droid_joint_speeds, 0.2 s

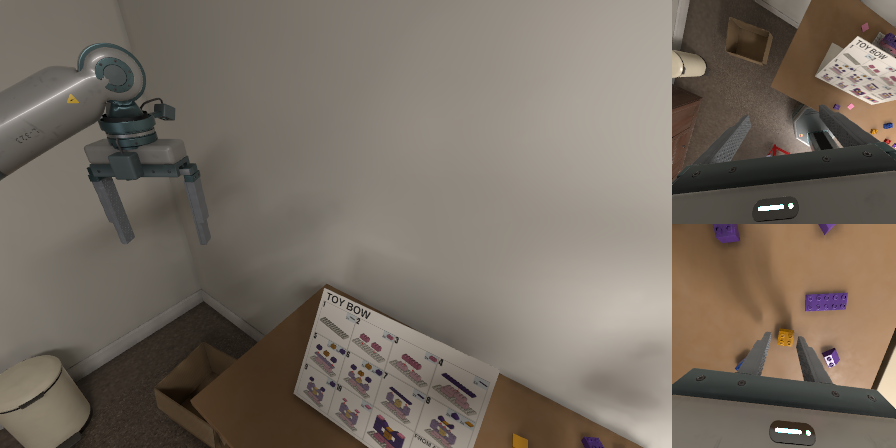R joints 44 89 -101 131 -136 51 -79, 243 -465 812, 0 0 -100, -66 -75 0, 48. L joints 98 47 -70 95 -81 115 -128, 598 311 1279, 0 0 -100, 0 -100 0, 128. Torso joints 818. Base. Camera 144 1 1568, 87 2 -50, 2 -100 0

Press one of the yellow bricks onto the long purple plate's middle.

[-0.04, 0.00, -0.01, 0.02, -0.08, -0.02, 0.04, 0.62, 0.00, 0.00, 0.00, 0.00, 0.00, 0.00, 0.00, 0.00, 0.000, 0.000, 0.000, 0.00]
